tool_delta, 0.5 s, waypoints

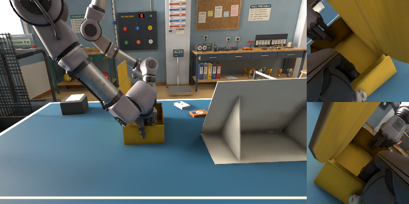R -53 355 617, 2 100 6, 0 -6 100, 5, tips 15 31 123, 21 51 125, 5 51 124, -12 43 56, -28 40 51. L -48 355 844, 2 99 16, 11 -16 98, 6, tips 15 -35 124, 21 -56 124, 5 -55 123, -12 -43 56, -28 -40 50. Base. Camera 401, -1 35 94, 100 4 0

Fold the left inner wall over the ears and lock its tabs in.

R501500501500500500512t500493500i501510500m500509500r500500501l500499502 L500500501500500500512t500507499i501492500m500491500r500501502l500500502 B500500500
